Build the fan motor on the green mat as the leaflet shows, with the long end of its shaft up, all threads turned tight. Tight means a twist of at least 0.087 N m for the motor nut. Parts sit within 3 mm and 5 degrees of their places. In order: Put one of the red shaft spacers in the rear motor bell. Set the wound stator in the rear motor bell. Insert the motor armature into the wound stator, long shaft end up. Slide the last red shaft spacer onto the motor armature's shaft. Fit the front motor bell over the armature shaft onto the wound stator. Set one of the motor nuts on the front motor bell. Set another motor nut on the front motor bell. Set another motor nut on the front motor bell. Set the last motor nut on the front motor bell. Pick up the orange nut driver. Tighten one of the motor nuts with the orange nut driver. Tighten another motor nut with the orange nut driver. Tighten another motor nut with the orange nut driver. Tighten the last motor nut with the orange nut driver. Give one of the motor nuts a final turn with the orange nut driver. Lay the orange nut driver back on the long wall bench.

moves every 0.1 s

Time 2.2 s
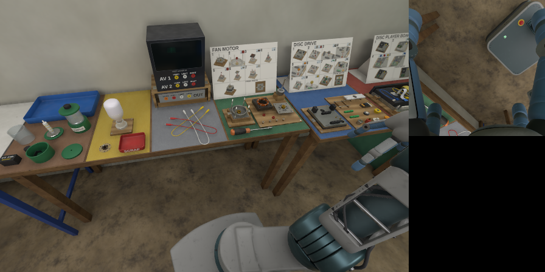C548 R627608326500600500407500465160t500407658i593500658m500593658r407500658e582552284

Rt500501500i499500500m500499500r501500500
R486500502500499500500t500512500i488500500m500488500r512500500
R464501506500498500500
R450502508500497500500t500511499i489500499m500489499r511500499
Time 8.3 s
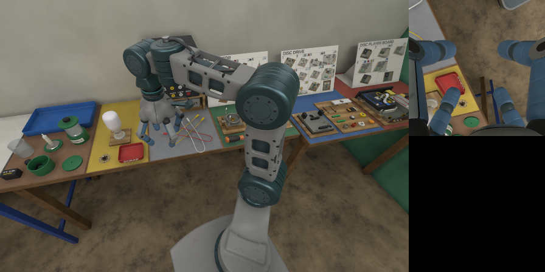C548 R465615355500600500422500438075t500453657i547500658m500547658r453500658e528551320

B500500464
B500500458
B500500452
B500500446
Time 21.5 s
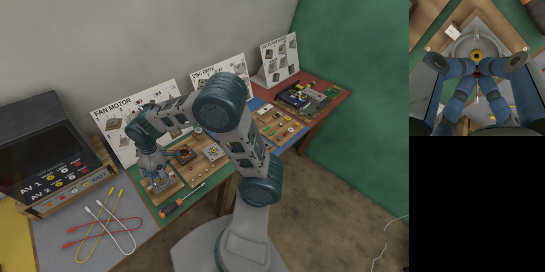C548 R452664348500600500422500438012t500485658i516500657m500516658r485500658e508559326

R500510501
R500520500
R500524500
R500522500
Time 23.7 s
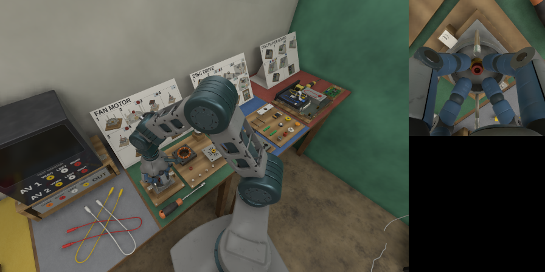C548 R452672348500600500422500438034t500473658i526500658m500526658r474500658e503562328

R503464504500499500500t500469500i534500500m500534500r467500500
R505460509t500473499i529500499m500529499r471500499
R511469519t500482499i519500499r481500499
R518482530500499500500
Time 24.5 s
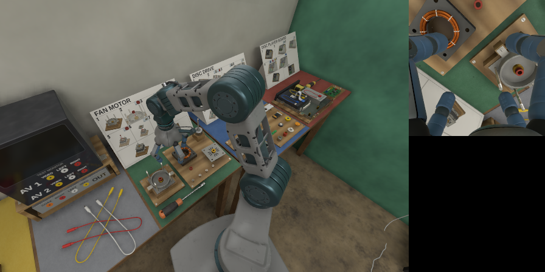C548 R466658371500600500424500435099t500441657i559500657m500559657r441500657e516558332

R524516537500499500500
R521525533
R515529524
R510526516501500500500
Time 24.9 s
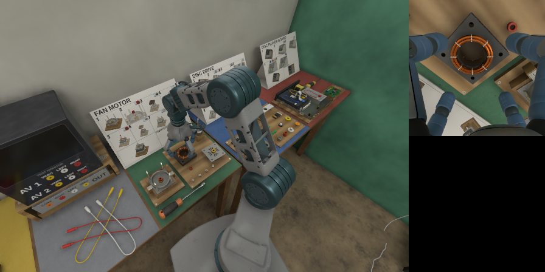C548 R474668383500600499424499435099t500441657i559500657m500559657r441500657e516562340

R505515507
hold
hold
hold
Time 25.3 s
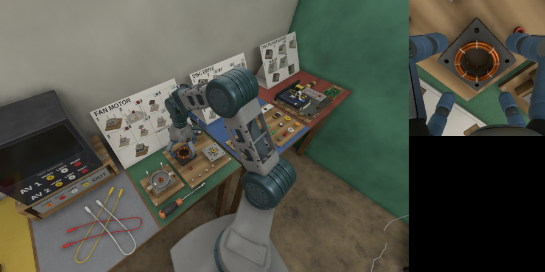C548 R475671385500600500424500435099t500441657i559500657m500559657r441500657e516564342

R498513499e497508503
R497525498
R498525498
R499517499t500501500i499500500m500499500r501500500
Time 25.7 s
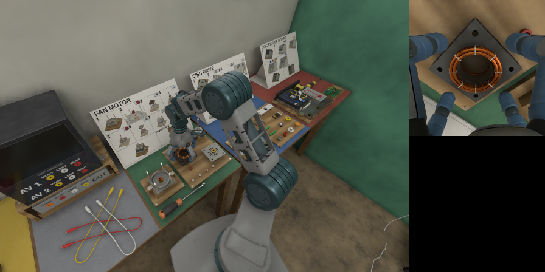C548 R474679384500600500424500435099t500441657i559500657m500559657r441500657e513568344

R501509500t500506500i491500500m500492500r508500500
R501504501t500503500i497500500m500497500r503500500
R501503501t500507499i489500499m500489499r511500499
R500503500t500499500i502500500m500502500r498500500
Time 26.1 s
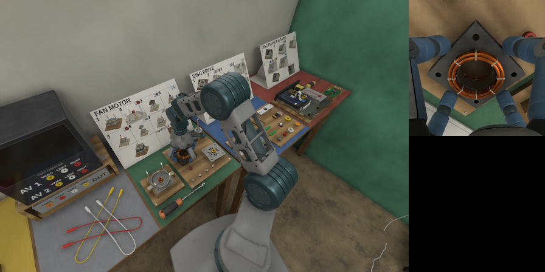C548 R475681384500600500424500435088t500445657i553500657m500552657r447500657e512569345

R500502500
Ri504500501
hold
Rt500505500i495500500m500495500r505500500
Ri495500500m500495500r505500500
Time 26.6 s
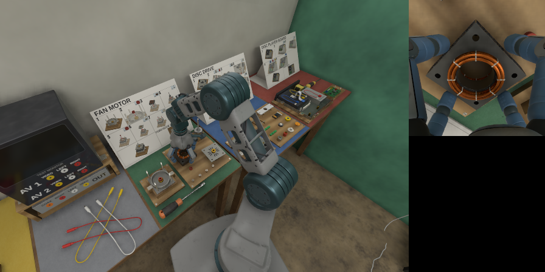C548 R474682384500600500424500435093t500444657i556500658m500556657r444500657e512569345

Rt500505500m500495500r505500500
Rt500499500i499500500m500495500r501500500
Rt500503499i495500499m500495499r505500499
Rt500512498i482500497m500483497r518500497
Rt500521496i470500493m500472493r529500493
Rt500523495i467500491m500468491r533500491
hold
R500498500
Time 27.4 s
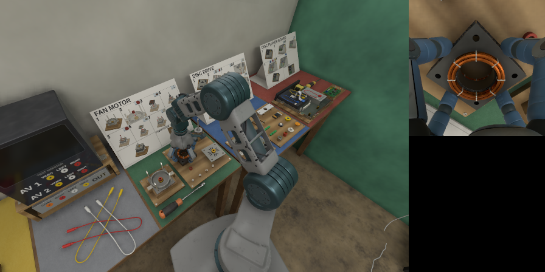C548 R475682384500600500424500435084t500447657i552500657m500550657r449500657e512569345

R500494500
R500485500
R500477500
R500481500
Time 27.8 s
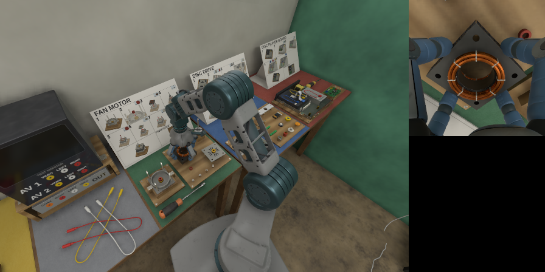C548 R475676384500600500424500435084t500447657i552500657m500550657r449500657e514567344

R500488500
hold
hold
R495480492
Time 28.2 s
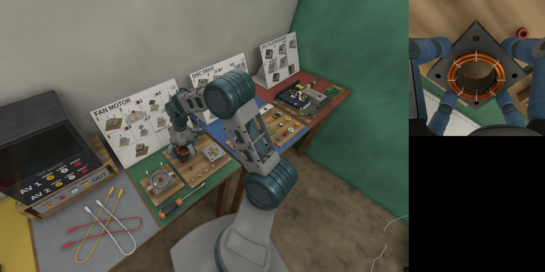C548 R475674384500600500424500435084t500447657i552500657m500550657r449500657e514566343

R490463484
R484454475
R481458469500501500500
R477466463
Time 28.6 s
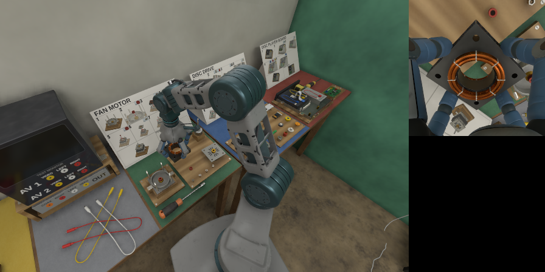C548 R467658373500600500424500436084t500447657i552500657m500550657r449500657e517559334

R475475458500501500500
R472486455500501500500
R472495454499501500500
R474504459499501500500i468499491r532499491
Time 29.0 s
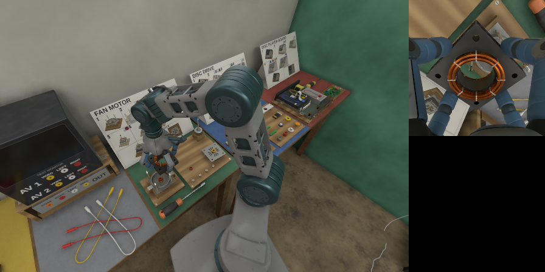C548 R456654354500600500422500437084t500447657i552500657m500550657r449500657e515556327

R480510467i468499491r532499491
R489508481i468499491r532499491
Ri468499491r532499491
Ri468499491r532499491
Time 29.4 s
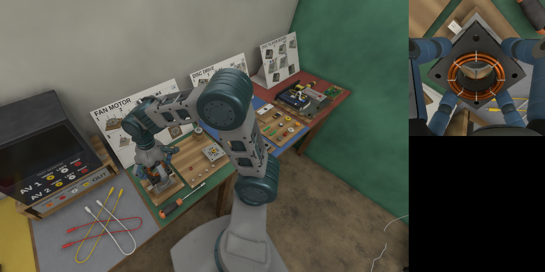C548 R451657348500600500422500437084t500447657i552500657m500550657r449500657e510556325

Ri468498491r532498491
Ri468498491r532498491
R500497500i468498491r532498491
R500498500500501500500i468498491r532498491
R500499499i468498491r532498491
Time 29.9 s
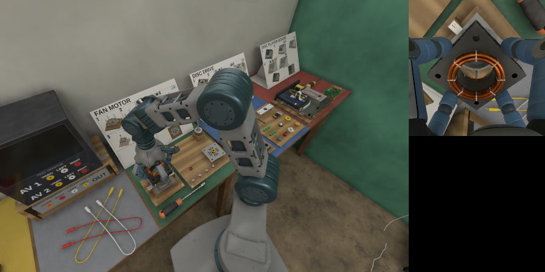C548 R451657348500600500422500438084t500447657i552500657m500550657r449500657e510556325

R500500499i468498491r532498491
R501500499i468498491r532498491
R500501500i468498491r532498491
R500502500i468498491r532498491
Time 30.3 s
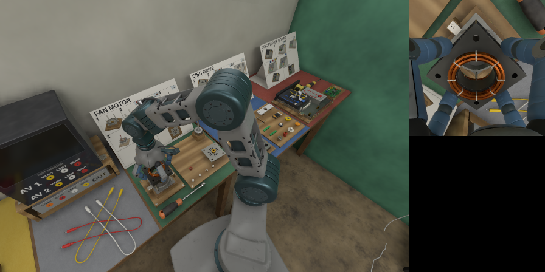C548 R451659348500600500422500438084t500447657i552500657m500550657r449500657e509557325

R500501500i468498491r532498491
Ri468498491r532498491
Ri468498491r532498491
Ri468498491r532498491
Ri468498491r532498491
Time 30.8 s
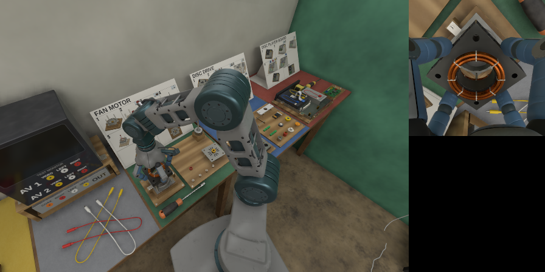C548 R451660348500600500422500438084t500447657i552500657m500550657r449500657e509557326

R501503500i468498491r532498491
R501513500i468498491r532498491e496506502
R500521500i468497491r532497491e491511504
R500522500i468497491r532497491
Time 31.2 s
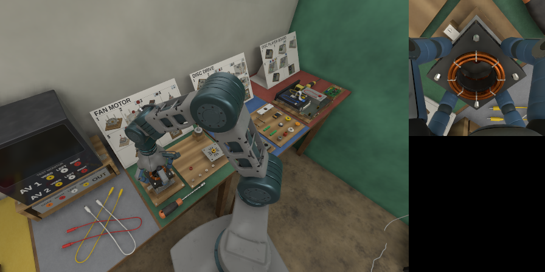C548 R451667348500600500422500438084t500447657i552500657m500550657r449500657e507560326

R500516499i468497491r532497491
R501510499i468497491r532497491
R501503500i468497491r532497491
Ri468497491r532497491
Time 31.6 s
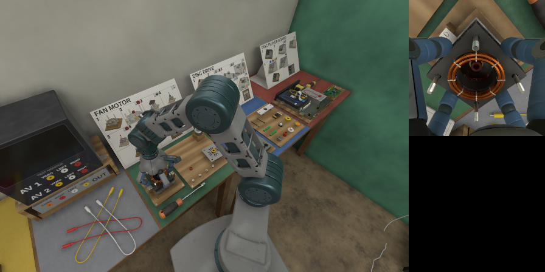C548 R451672348500600500422500438084t500447657i552500657m500550657r449500657e504561328

R500498500i468497491r532497491
Ri468497491r532497491
Ri468497491r532497491
R500500500t500511499i483498497m500484497r516498497
Rt500501500i501500500m500501500r501500500
Rt500498500i502500500m500502500r498500500
Rt500496500i504500500m500504500r496500500
Rt500495500i505500500m500507500r494500500
Rt500495500i505500500m500507500r494500500
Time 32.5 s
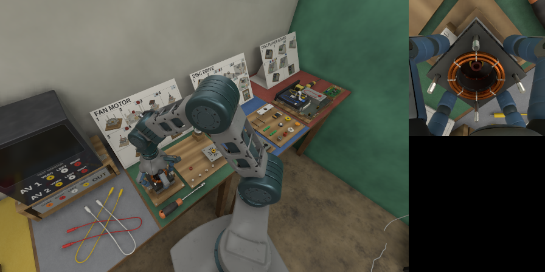C548 R451672348500600500422500438094t500442657i557500658m500556657r444500657e504562328

Rt500498500i503500500m500504500r496500500
hold
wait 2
R501486501t500512500i488500500m500488500r512500500
R502471504
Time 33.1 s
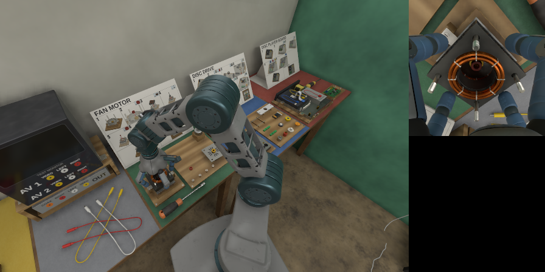C548 R451670348500600500422500438094t500443657i557500658m500557658r443500657e505561327

R508465514t500512500i488500500m500488500r512500500
R515468526t500512500i488500500m500488500r512500500
R521477537t500511500i488500500m500488500r512500500
R525485543t500511500i487500500m500488500r512500500
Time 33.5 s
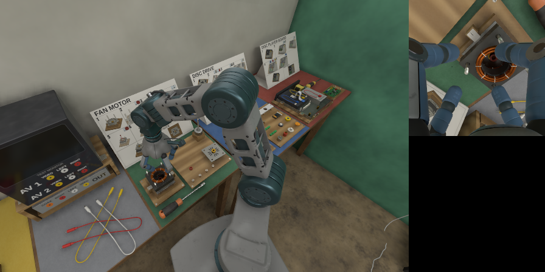C548 R457657358499600500422500438062t500460657i541500658m500541658r459500658e513557328

R526489546t500511500i487500500m500488500r512500500
R526490547t500511500i487500500m500488500r512500500
R526491546t500506501i495500500m500495500r506500500
R526491546t500505499i491500497m500491497r509500497
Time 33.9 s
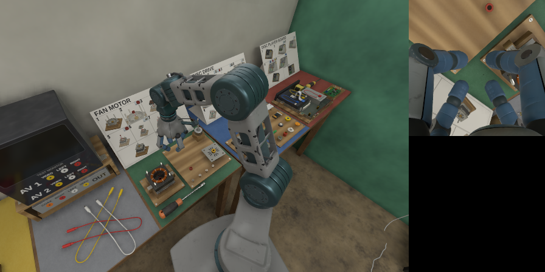C548 R468652377500600500422499438037t500472657i528500658m500528658r472500658e518558334

R526491546t500504500i496500500m500495500r505500500
R526491547t500506498i491500497m500491497r509500497
R526491546t500512495i482500492m500483492r517500492
R526491546t500503499i496500499m500497499r503500499
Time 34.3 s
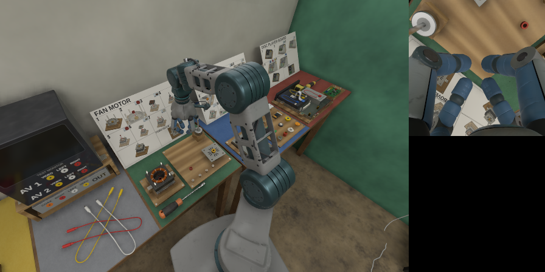C548 R480648397500600499422499438021t500479655i518500655m500519655r481500655e521561342

R526490546t500506498i491500496m500491496r509500496
R525492544t500496502i505500503m500505503r495500503
R520499535t500495503i509500504m500508504r492500504
R513506524
